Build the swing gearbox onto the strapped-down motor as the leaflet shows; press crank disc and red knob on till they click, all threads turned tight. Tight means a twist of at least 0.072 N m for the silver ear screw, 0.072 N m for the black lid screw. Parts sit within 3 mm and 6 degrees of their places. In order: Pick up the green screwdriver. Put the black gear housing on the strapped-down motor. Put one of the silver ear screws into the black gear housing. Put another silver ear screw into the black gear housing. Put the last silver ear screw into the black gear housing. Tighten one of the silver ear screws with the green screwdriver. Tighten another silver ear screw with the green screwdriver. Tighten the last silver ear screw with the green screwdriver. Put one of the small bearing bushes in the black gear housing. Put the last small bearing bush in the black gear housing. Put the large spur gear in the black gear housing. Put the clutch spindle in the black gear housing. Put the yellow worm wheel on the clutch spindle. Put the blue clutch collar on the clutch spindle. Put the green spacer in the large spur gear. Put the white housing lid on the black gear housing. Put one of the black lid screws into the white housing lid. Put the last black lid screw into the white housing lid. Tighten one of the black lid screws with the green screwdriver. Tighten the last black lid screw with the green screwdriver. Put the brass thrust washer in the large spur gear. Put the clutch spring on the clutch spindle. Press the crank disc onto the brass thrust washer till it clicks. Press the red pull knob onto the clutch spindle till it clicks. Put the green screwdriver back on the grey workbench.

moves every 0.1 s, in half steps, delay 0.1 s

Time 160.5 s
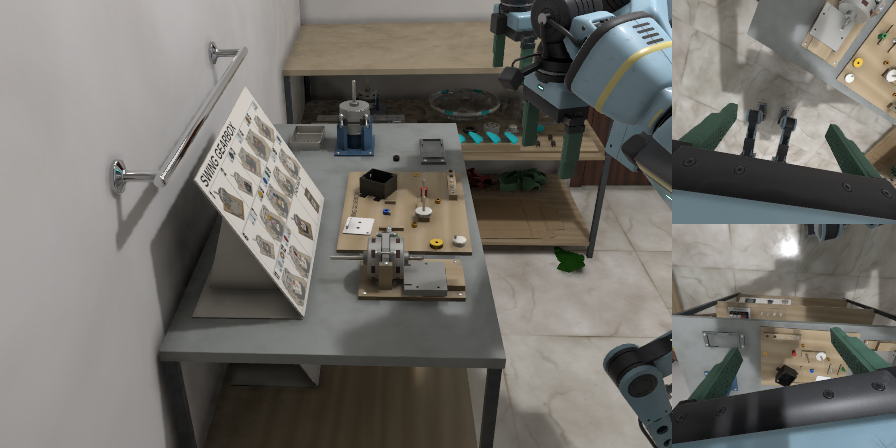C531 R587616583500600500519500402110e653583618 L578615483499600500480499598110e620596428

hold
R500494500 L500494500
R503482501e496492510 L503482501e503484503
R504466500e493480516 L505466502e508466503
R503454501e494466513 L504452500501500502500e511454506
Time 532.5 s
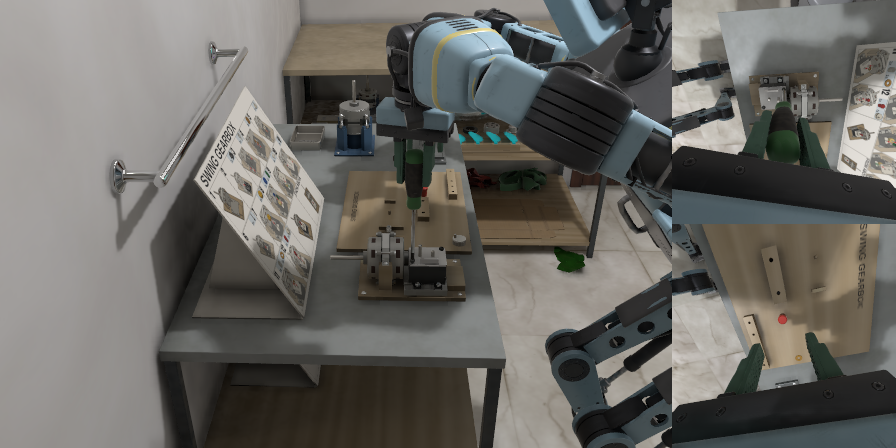C531 R545654578500600500400500509053e589610640 L529627492500600501407499536031e564575422

hold
hold
hold
L498504501500548500500
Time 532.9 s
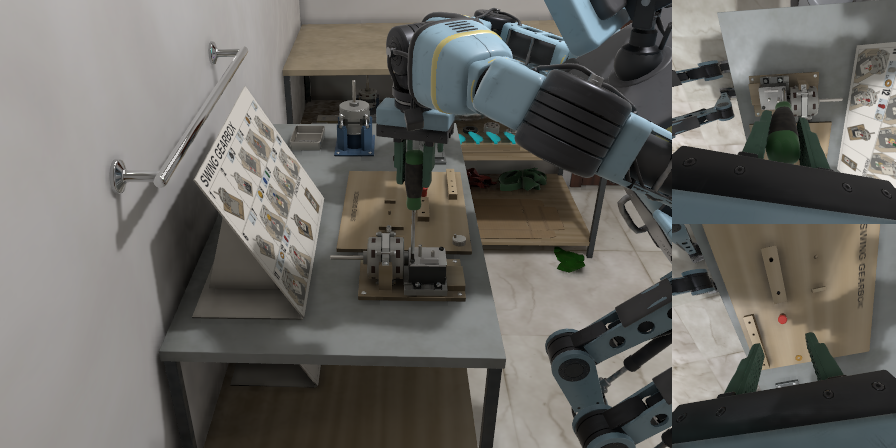C531 R545654578500600500400500509053e589610640 L529627492499600500407499536031e563575422

L498504501500596500500
L498504501500614500500e487524499
L498504501502614499500
L500504503502618499500
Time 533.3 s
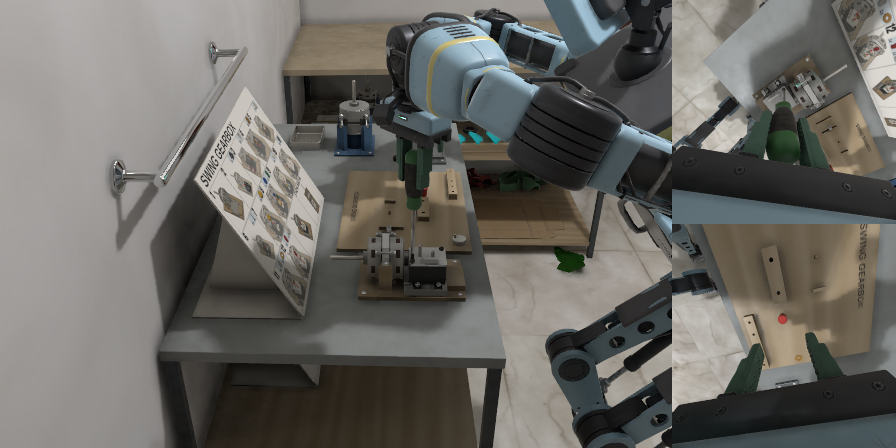C531 R545654578500600500400500509053e589610640 L529627492500600500440500580031e561579422

L501504502502618499500e489524498
L501504502502618499500
L501504502502618499500e492522499
L501504502502618499500
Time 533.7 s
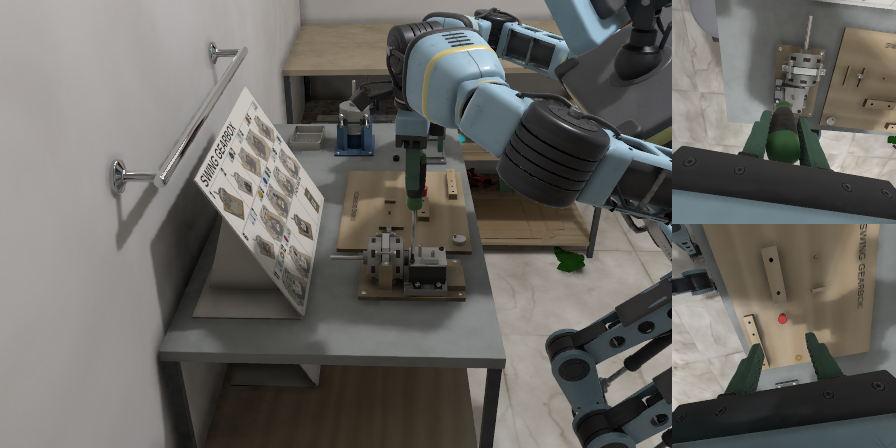C531 R545654578499600500400499509053e590610640 L529627492499600500532500595031e559584422

L501504502502618499500e492522499
L501504502502618499500
L503504500502618499500
L502504499502618499500e493520500
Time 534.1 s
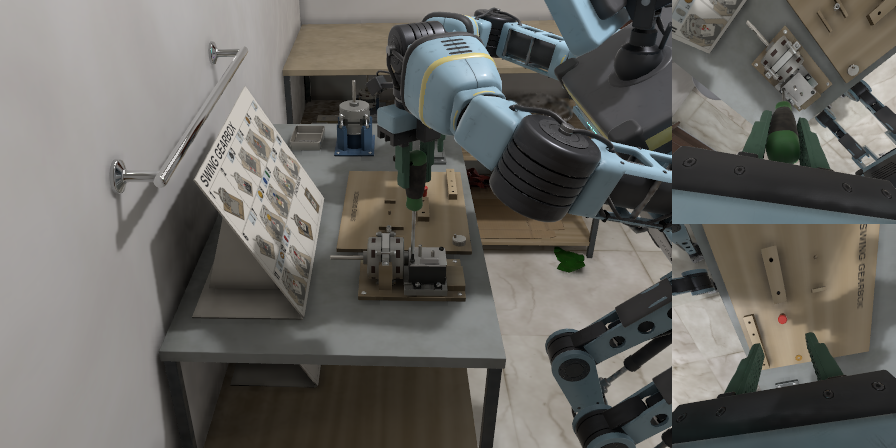C531 R545654578499600500400499509053e590610640 L529627492499600500593501537031e557588422

L502504499500618497500
L502504499500616497500e494518502
L502504499500618497500
L502504499500618497500e494520502
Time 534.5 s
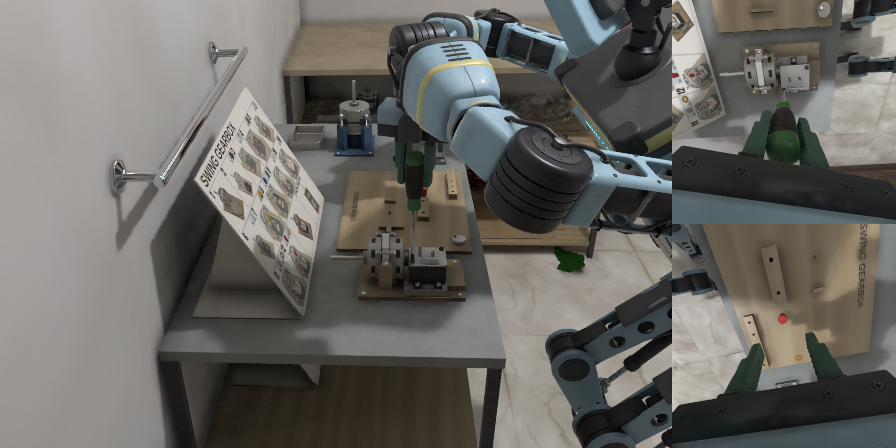C531 R545654578500600500400500509053e589610640 L530627492499600500588501453031e556592422

L502504499500618497500
L502504499500618497500e496516501
L499504498500616497500
L499504498500616497500
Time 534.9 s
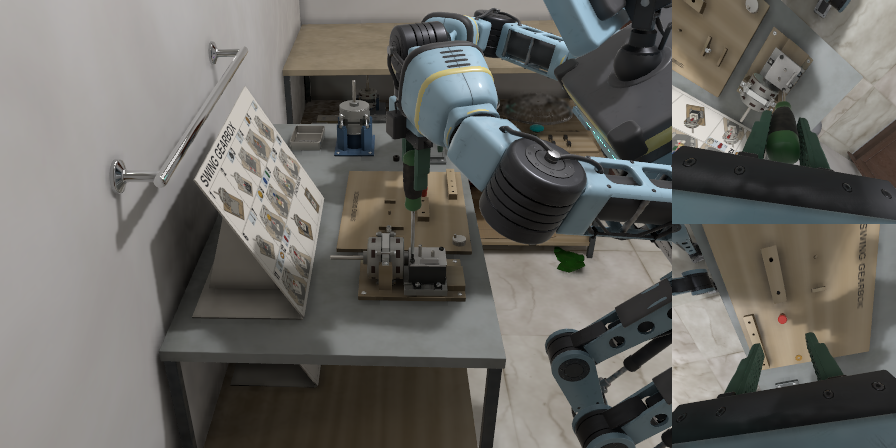C531 R545654578500600500400500509053e589610640 L530627492499600500521500402031e555596422

L499504498499610498500e497512502
L502504499500570500500
L502504499500528500500
hold
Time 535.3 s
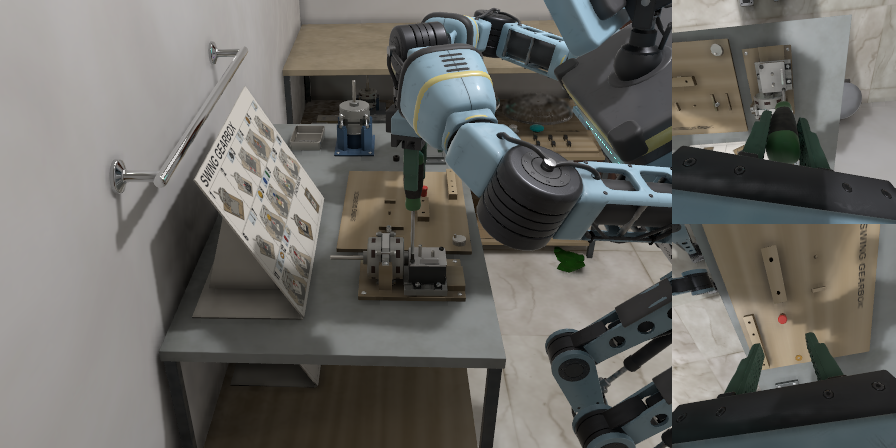C531 R545654578500600500400500509053e589610640 L530627492499600501460500408031e554598423

hold
L498496501
L498490501499492498500e504482502
L500488500500452500500e506474501
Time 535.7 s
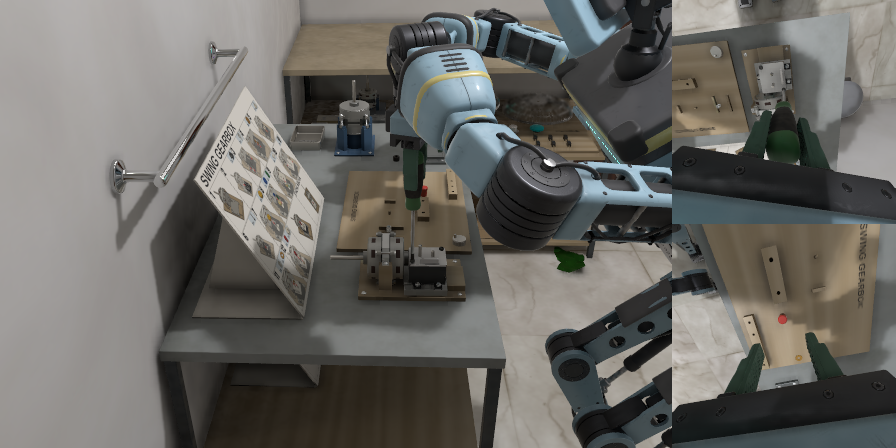C531 R545654578500600500400500509053e589610640 L529627492500600500459500409031e554598423

L503494500500408500500e507480495
L501498502500388500500
L500500500498384501500e506482498
L500500500498384501500
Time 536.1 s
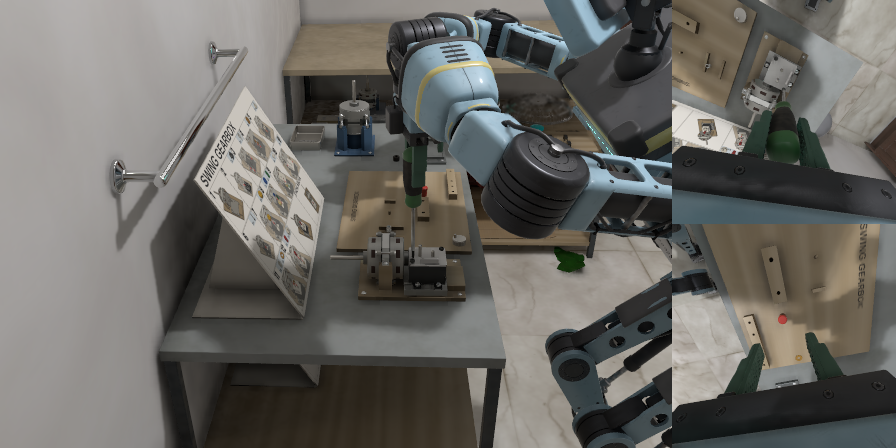C531 R545654578500600500400500509053e589610640 L530626492500600500525500403031e555594422

L500498500500384500500
L500500503500384500500e508480497
L498500501500384500500
L498498501498384501500
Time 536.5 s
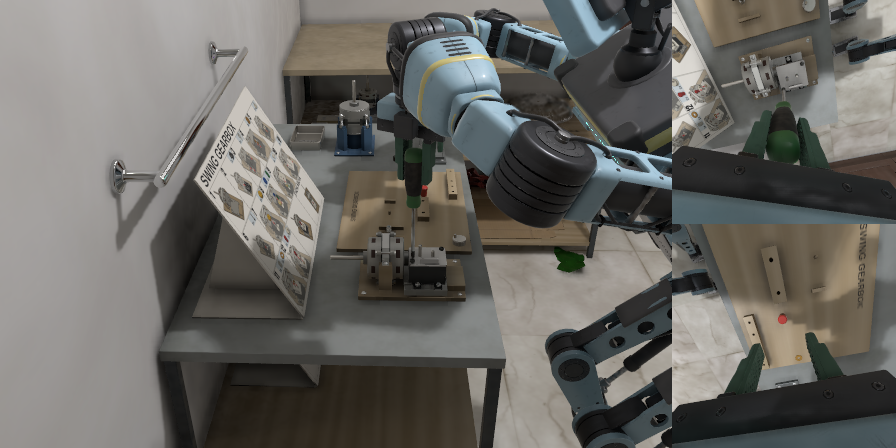C531 R545654578500600500400500509053e589610640 L529626492500600500590500456031e557590422

L500500500498384501500e507480500
L500500500500384500500
L500498500500384500500e510476498
L498498501500382500500
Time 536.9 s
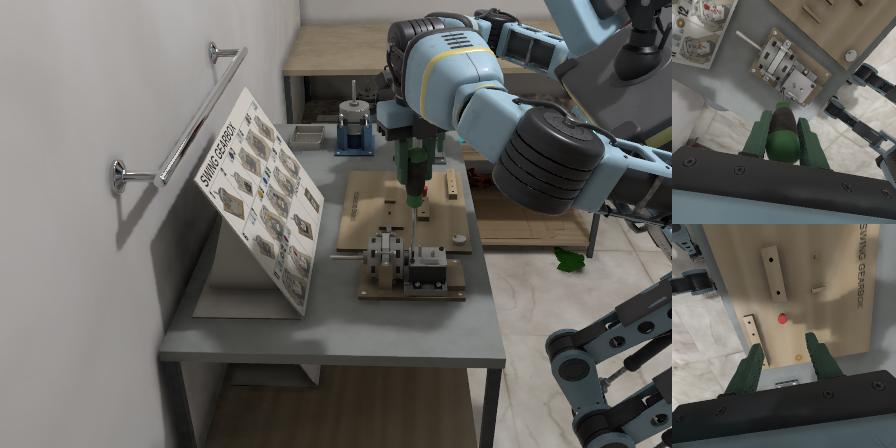C531 R545654578500600500400500509053e589610640 L529626492500600500592500539031e558586422

L498498501500384500500
L499500498500386500500e510478500
L499500498498384501500
L500498500498384501500e514472502
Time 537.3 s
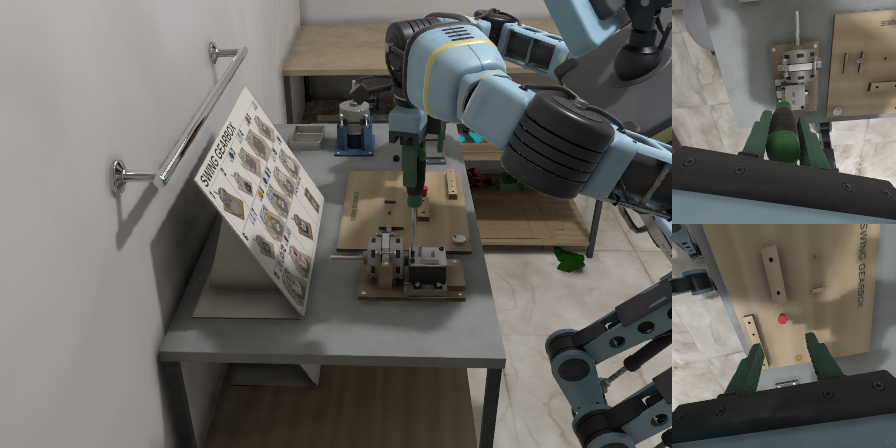C531 R545654578500600500400500509053e589610640 L529626492500600500529500596031e560582422

L500500500500384500500
L499500498500386500500
L500500497500384500500e514472502
L500498500498384501500
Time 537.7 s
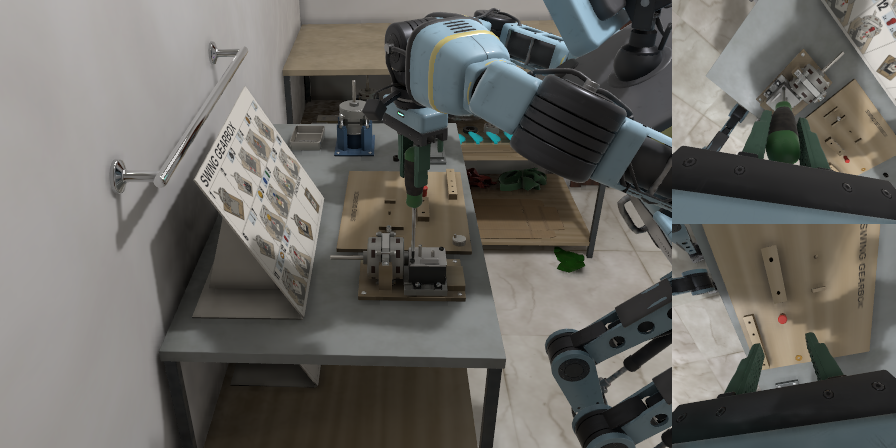C531 R545654578500600500400500509053e589610640 L529626492500600500446500584031e562577422

L500498500498392501500
L500500500500432500500
hold
hold
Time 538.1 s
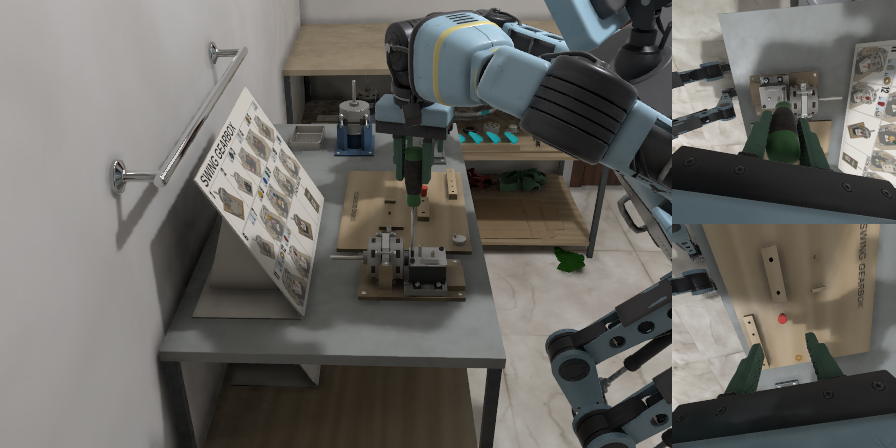C531 R545654578500600500400500509053e590610640 L529626492500600500407500536031e565572423

L502500499500500500500
hold
hold
L498506501
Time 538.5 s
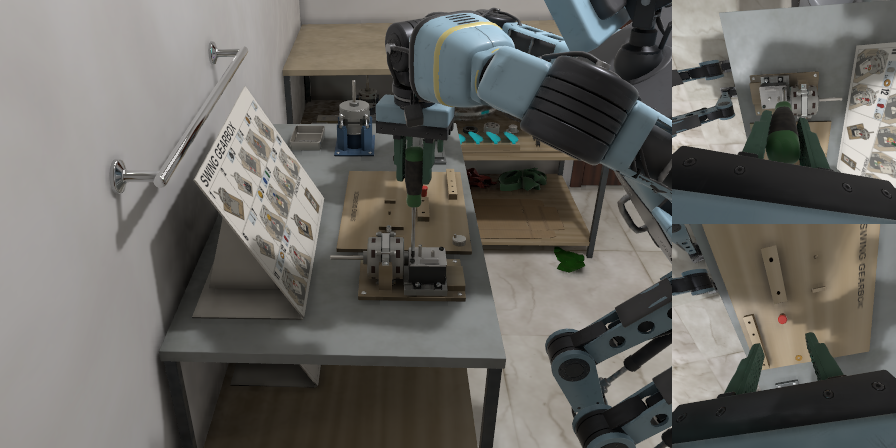C531 R545654578500600500400500509053e590610640 L529626492500600500407500536031e565572423

L498512501
L500512500
L500506500498500501500
hold
